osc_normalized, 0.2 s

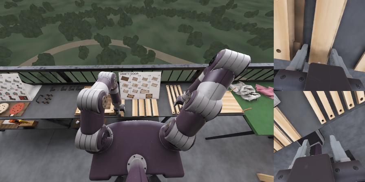R 303 -360 195, 1 0 -100, -33 -94 0, 53. L 334 152 19, 0 0 -100, -1 -100 0, 59. Base. Camera 12 -3 910, 53 -1 -85, -3 -100 0

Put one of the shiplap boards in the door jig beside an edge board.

[0.000, 0.000, 0.000, 0.000, 0.000, 0.000, -0.13, -0.001, 0.001, -0.010, 0.000, 0.000, 0.000, -0.26, 0.000, 0.000, 0.000]
